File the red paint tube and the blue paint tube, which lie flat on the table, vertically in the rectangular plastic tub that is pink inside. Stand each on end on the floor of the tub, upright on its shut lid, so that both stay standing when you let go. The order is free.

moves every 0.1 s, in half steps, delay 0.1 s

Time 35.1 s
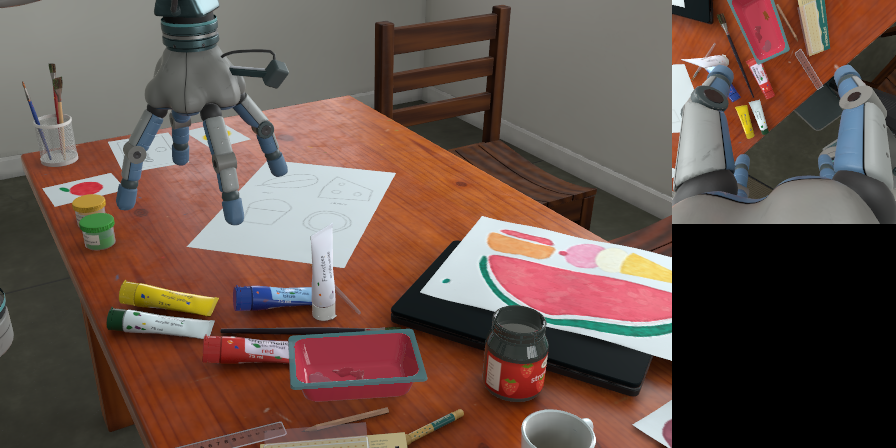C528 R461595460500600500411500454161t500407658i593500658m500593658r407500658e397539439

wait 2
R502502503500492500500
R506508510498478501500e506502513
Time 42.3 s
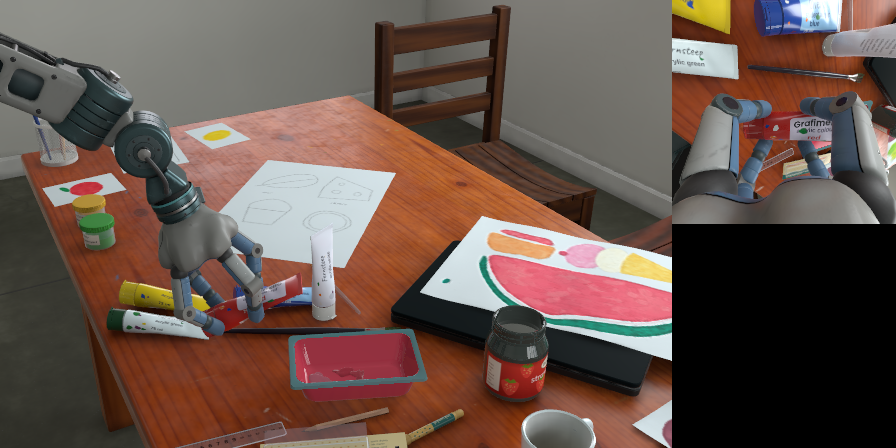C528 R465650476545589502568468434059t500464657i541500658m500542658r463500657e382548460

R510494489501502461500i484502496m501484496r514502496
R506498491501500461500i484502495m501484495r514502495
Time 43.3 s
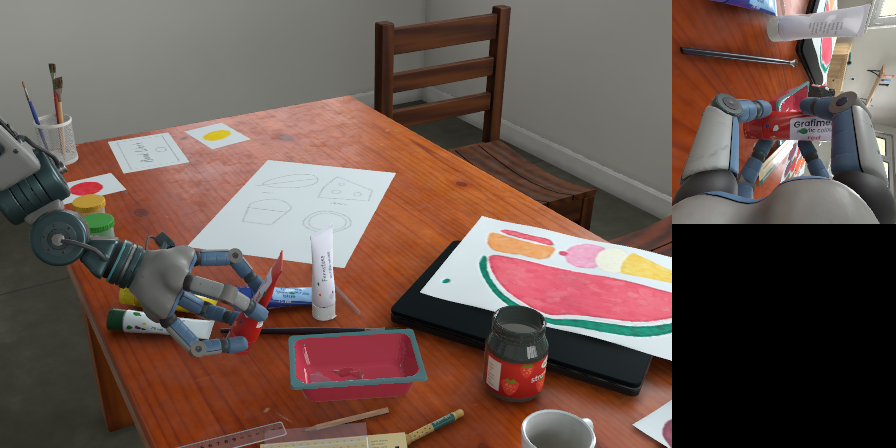C528 R469652472590543503534436431059t500464657i541500658m500542657r463500657e379560465

R502514496502500463500i484502496m501484496r514502496
R502524499501500468500i485502496m501484496r513502496
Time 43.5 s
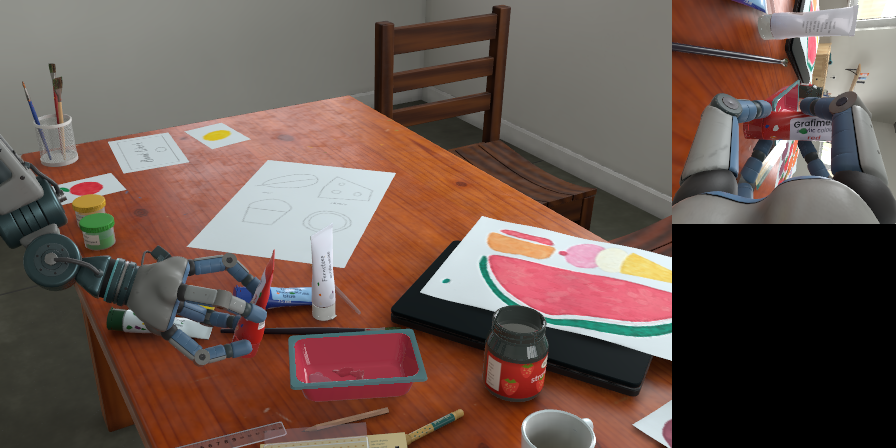C528 R469653472596529504523432431059t500464657i541500658m500542657r463500657e381569469

R502534499502502477500i485502496m501484496r513502496
R502536499501502487500i485503496m501484496r513503496
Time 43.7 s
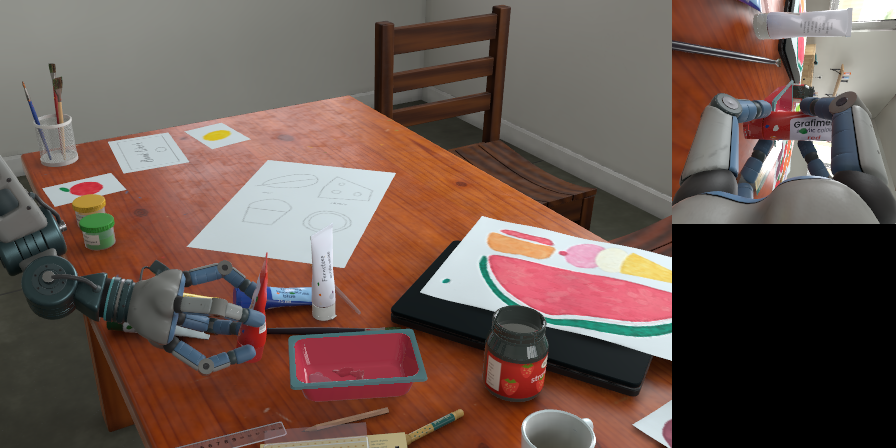C528 R469656472597523504519431430059t500464657i541500658m500542658r463500657e382579472

R502528499i485503496m501484496r513503496
R500516500i485503496m501484496r513503496
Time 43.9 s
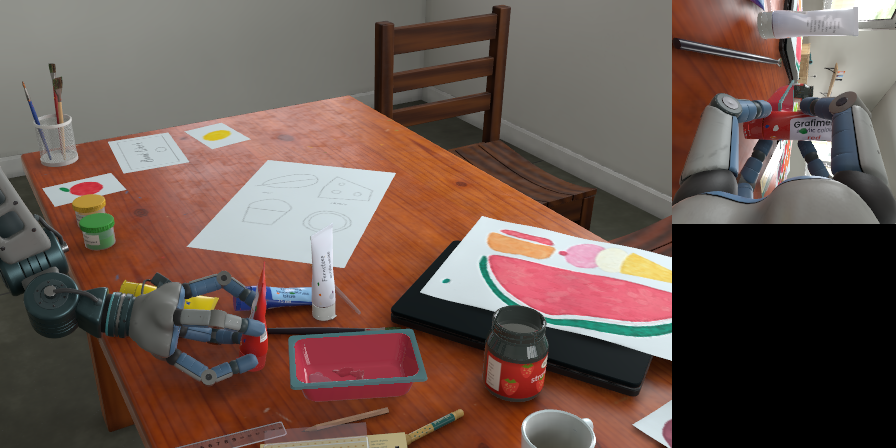C528 R469659472598521504518431430059t500464657i541500658m500542658r463500657e382585473

Ri485503496m501484496r513503496
Ri485503496m501484496r513503496
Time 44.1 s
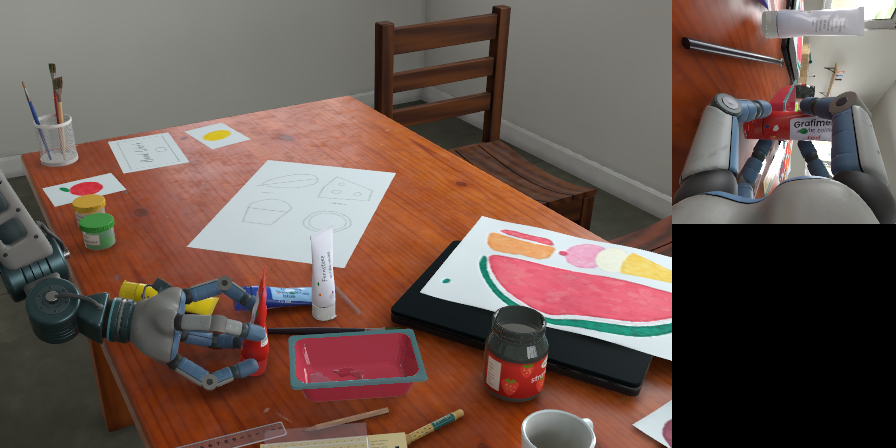C528 R469660472598521504517431430060t500464657i542500658m500543658r463500657e382586473

Ri485503496m501484496r513503496
Rt500506498i488502497m501488497r510502497
Rt500502499i496501499m500496499r503501499
Rt500499500i501500500m500501500r499500500
Rt500497500i503500500m500503500r497500500
Rt500495500i505500500m500505500r495500500
Rt500486500i512500500m500512500r486500500
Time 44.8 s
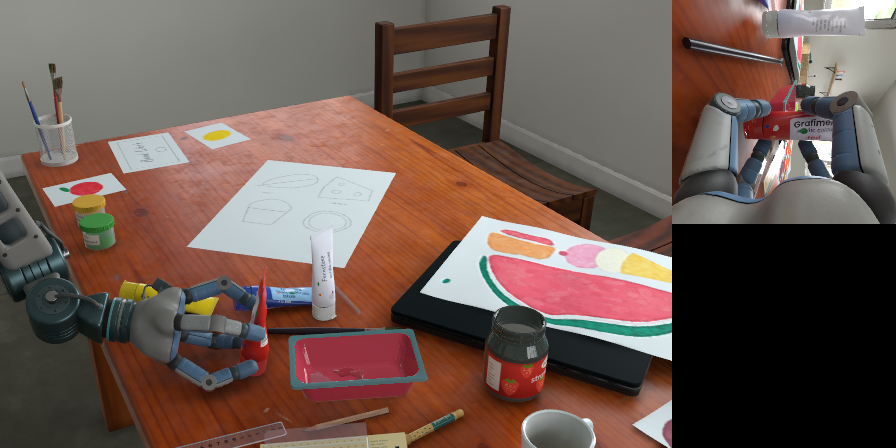C528 R469660472598521503517431430064t500462657i544500658m500545658r461500657e382585473

Rt500487500i512500499m500512499
Rt500491501i506500500m500505500r492500500
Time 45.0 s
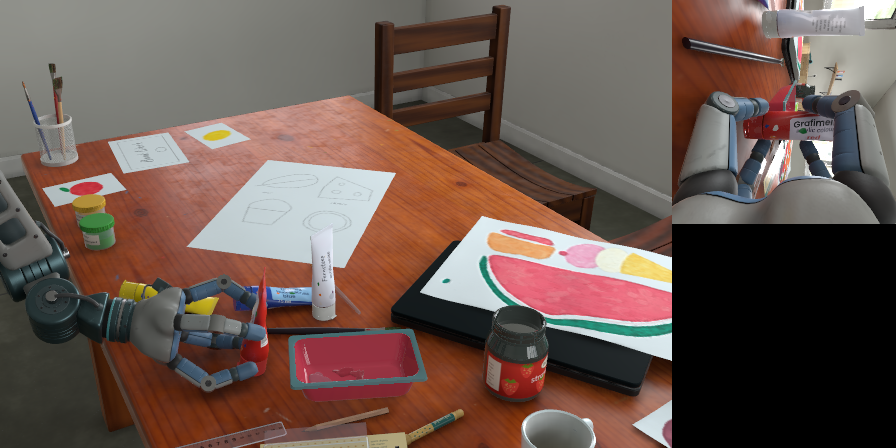C528 R469660472598521504517431430082t500452657i552500658m500552658r452500657e382585473

Rt500498500i499500500m500498500
hold
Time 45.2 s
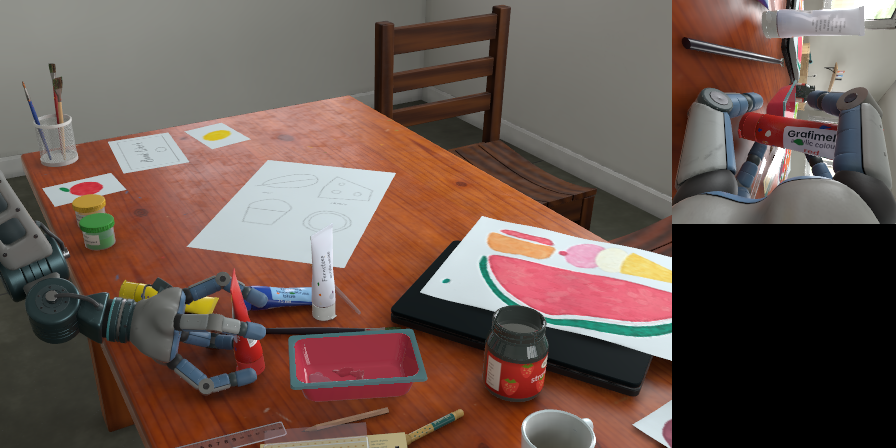C528 R469660472598521503517431430087t500449657i554500657m500555657r449500657e382585473

hold
hold
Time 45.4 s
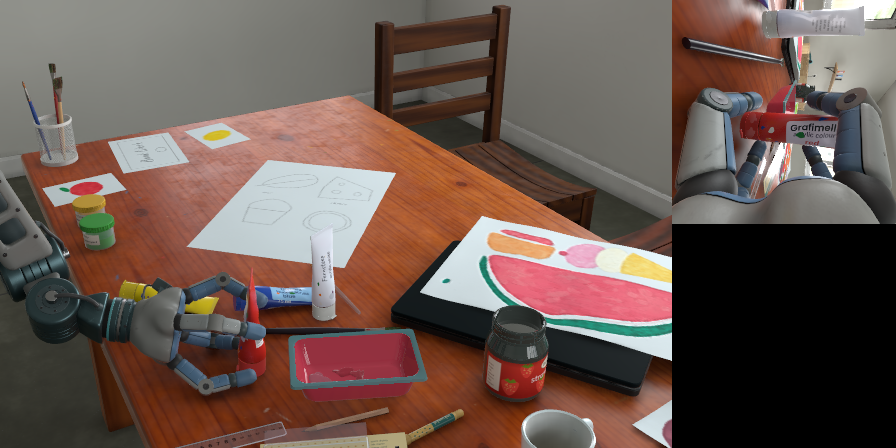C528 R469660472598521503517431430083t500450657i551500658m500551658r449500657e382585473

hold
R500498500
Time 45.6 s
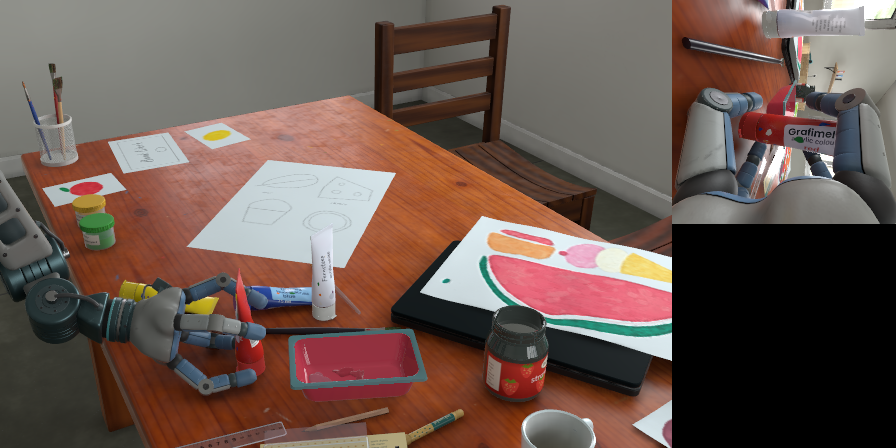C528 R469660472598521503517431430082t500450657i551500658m500551658r449500657e382585473

R500496500
R500496500
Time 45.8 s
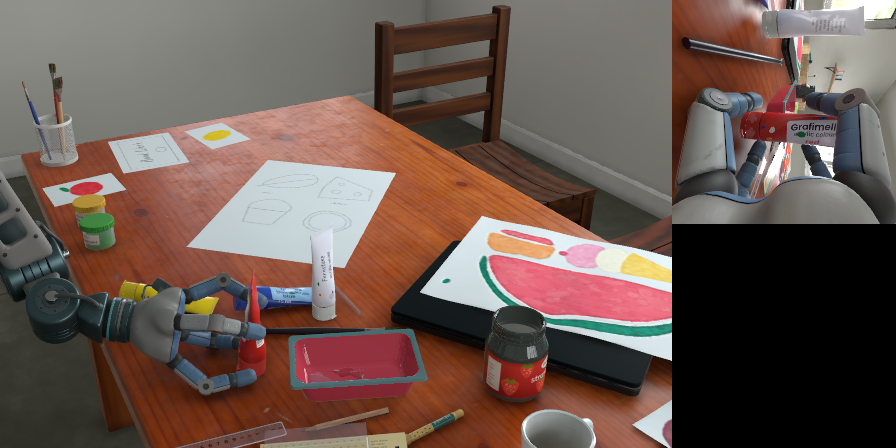C528 R469660472598521504517431430082t500450657i551500658m500551658r449500657e382585473

R500496500
R497494499500500507500
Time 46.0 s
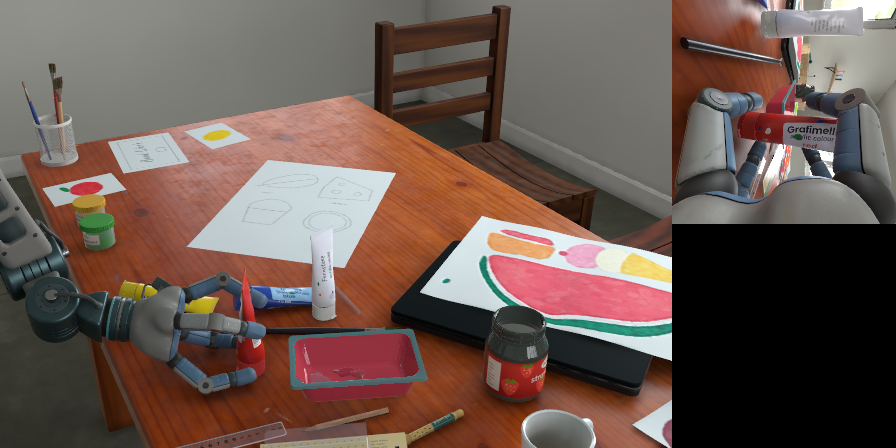C528 R469659472598521504517431430082t500450657i551500658m500551658r449500657e382585473

R492492498500500514500
R485490498499500524500
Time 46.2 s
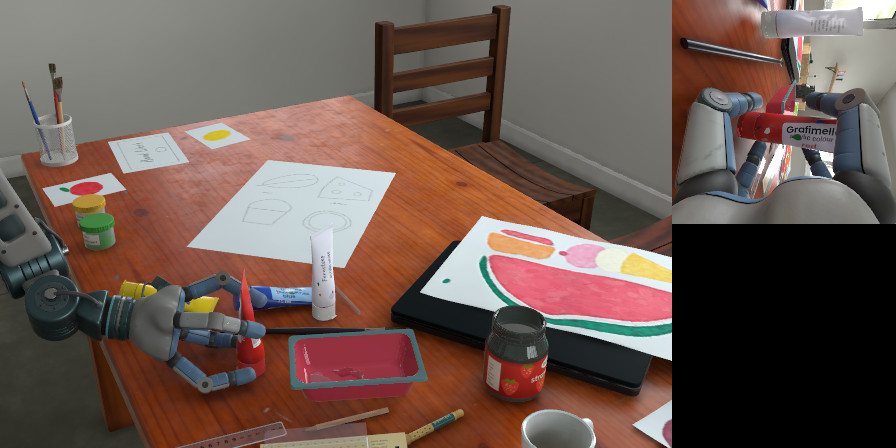C528 R468659472597526503521432430082t500450657i551500658m500551658r449500657e382580472

R480488498499500532500
R481486500499500539500
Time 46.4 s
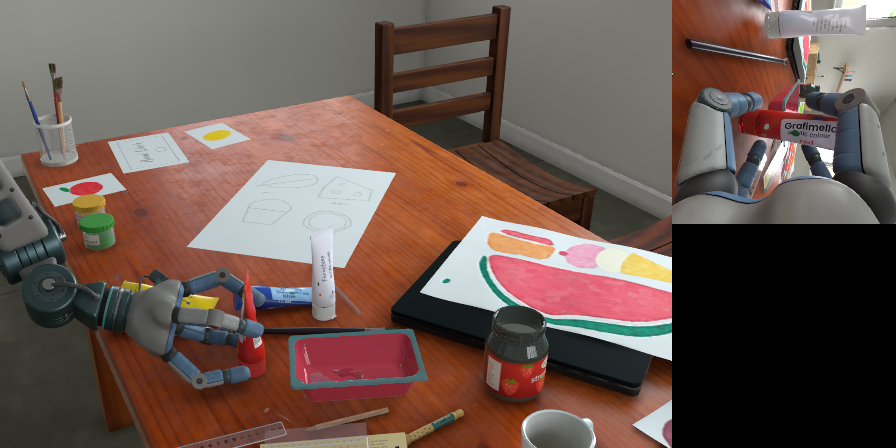C528 R466658472593536503528434430082t500450657i551500658m500551658r449500657e382570470

R486486500500500540500
R493484500500500540500
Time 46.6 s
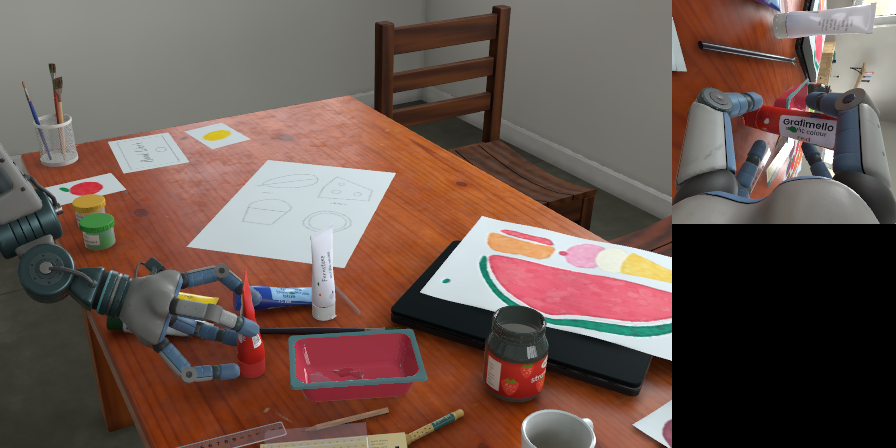C528 R465657471589546502534437431082t500450657i551500658m500551658r449500657e380560466

R498482501498498542500
R502482503498498542500
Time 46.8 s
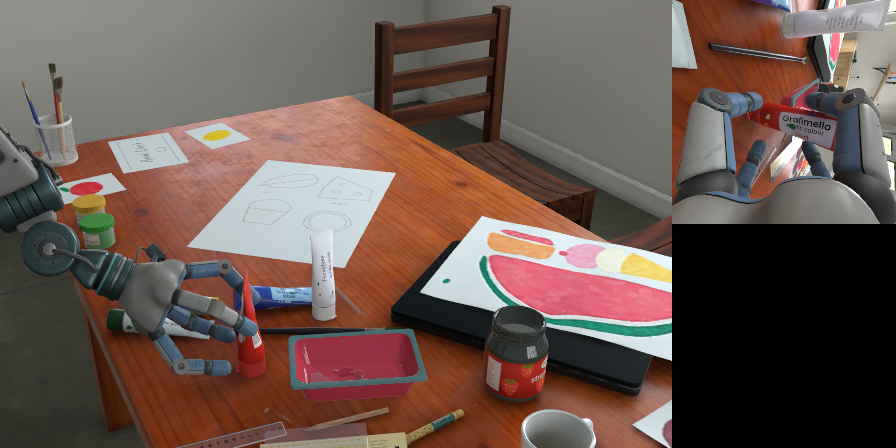C528 R464655471579561502545443431082t500450657i551500658m500551658r449500657e378553462

R504484502500498540500
R508484502500500540500
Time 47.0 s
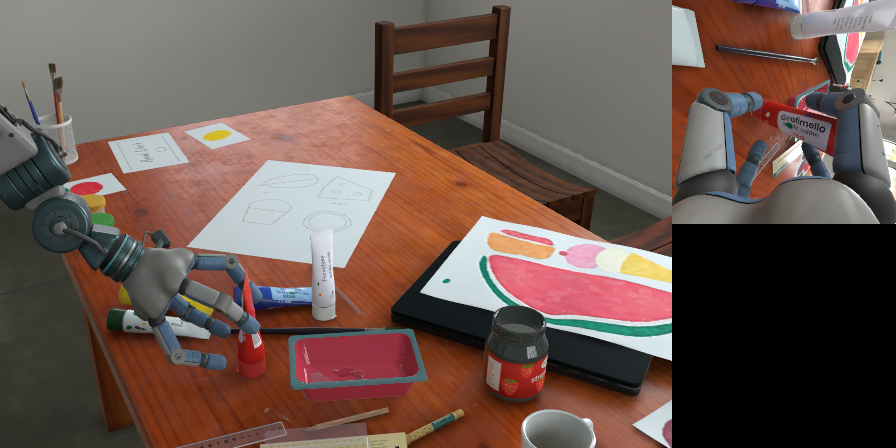C528 R464654472572569502551448431082t500450657i551500658m500551658r449500657e377549460

R512486500500500540500
R514488500500500540500
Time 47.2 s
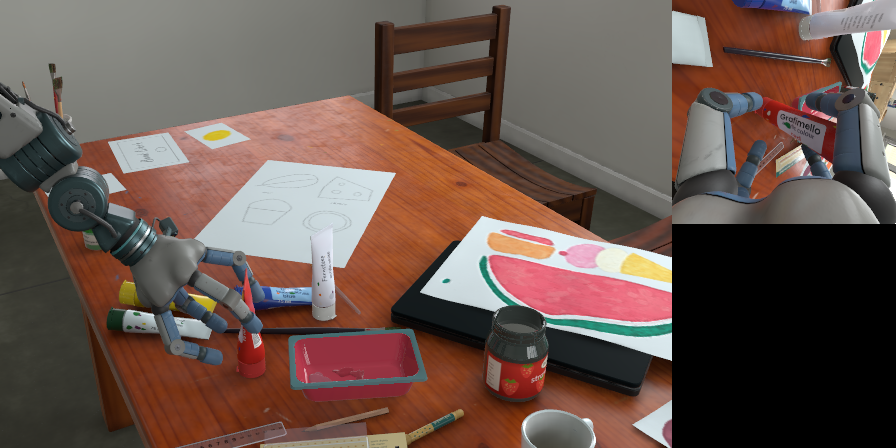C528 R464653472559581502560458431082t500450657i551500658m500551658r449500657e378547458

R514488500499500539500
R514490500499500539500
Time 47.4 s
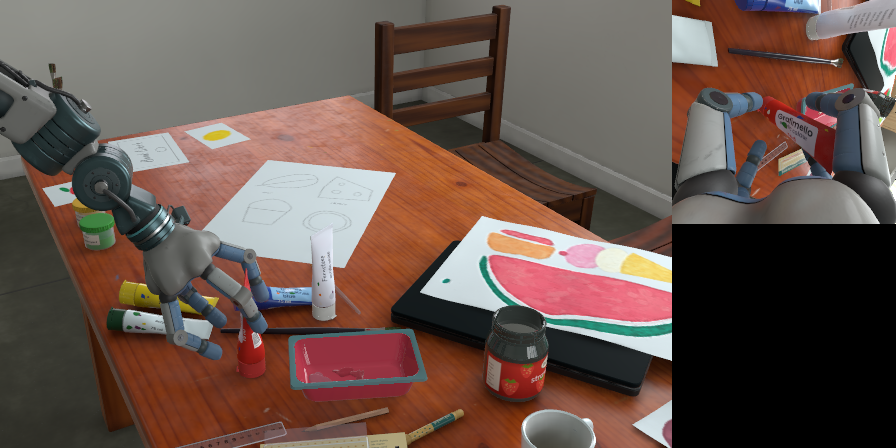C528 R466651472547588501565467432082t500450657i551500658m500551658r449500657e382547458

R514492500499500536500
R512494500499500529500
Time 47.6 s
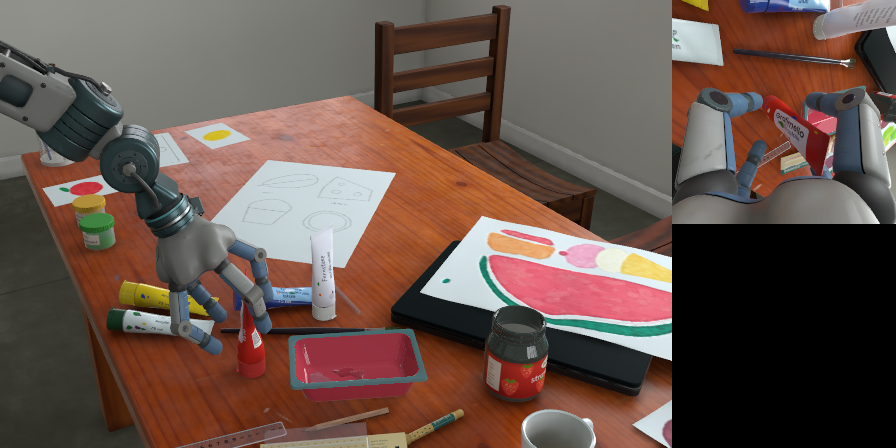C528 R466651472537593501568474432082t500450657i551500658m500551658r449500657e387548458

R507496500500500519500
R503498501501500509500
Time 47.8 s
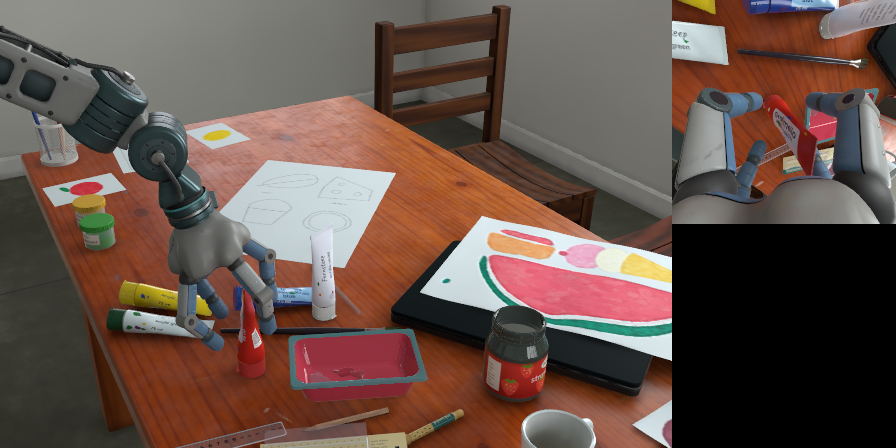C528 R467650472528596501570480432082t500450657i551500658m500551658r449500657e390548458

hold
hold
